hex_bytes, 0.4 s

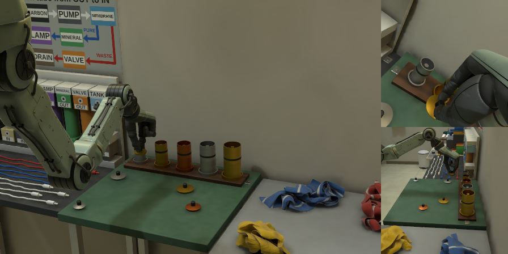R -200 772 1855, 2 100 4, 44 -4 90, 1, tips 19 41 148, 22 68 150, 8 53 79, -13 49 71. Base. Camera 895, -1 36 93, 100 4 0

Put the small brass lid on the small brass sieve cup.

6CBB7670B800800800FFF80080080080080080080180E7E28008037EB800800800
